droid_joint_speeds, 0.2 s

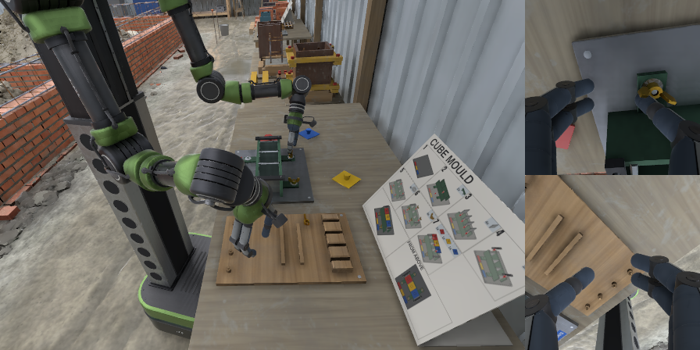R joints 24 7 105 42 -105 105, 492 -323 1014, 1 0 -100, -42 -91 0, 39, tips 0 -29 145, 12 28 147, -12 28 146. L joints 18 6 86 39 -107 83, 455 277 896, -11 -1 -99, 4 -100 0, 44, tips 0 34 146, 12 -28 146, -12 -28 146. Torso joints 772. Base. Camera 638 -702 1500, -25 76 -60, 96 27 -6

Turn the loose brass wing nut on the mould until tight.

[-0.01, 0.02, -0.03, 0.00, 0.01, 0.00, 0.69, 0.000, 0.000, 0.000, 0.000, 0.000, 0.000, 0.000, 0.000, 0.000, -0.04, 0.07, -0.09, 0.00, 0.04, 0.02, 0.78, 0.000, -0.009, -0.001, 0.000, 0.000, 0.000, 0.000, 0.000, 0.000, 0.000, 0.000, 0.000, 0.00]
